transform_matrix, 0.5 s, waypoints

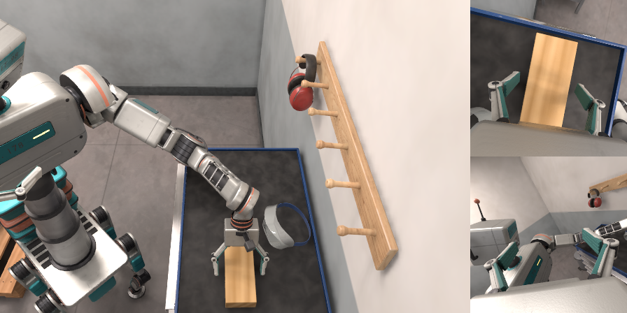R 389 -66 562, -38 92 -7, 89 35 -30, 144. L 744 272 31, 26 -27 -93, -71 -70 0, 128. Camera 1057 -144 1133, -44 51 -74, 73 68 4
right matrix: 0.248 0.890 -0.382 0.389 0.180 0.345 0.921 -0.066 0.952 -0.298 -0.075 0.562; gripper: 0.144
left matrix: 0.652 -0.710 0.265 0.744 -0.656 -0.704 -0.272 0.272 0.380 0.004 -0.925 0.031; gripper: 0.128

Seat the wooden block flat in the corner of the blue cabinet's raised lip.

right matrix: 0.249 0.890 -0.383 0.388 0.181 0.345 0.921 -0.066 0.952 -0.298 -0.075 0.562
left matrix: 0.652 -0.710 0.266 0.744 -0.656 -0.704 -0.272 0.272 0.380 0.003 -0.925 0.031; gripper: 0.080
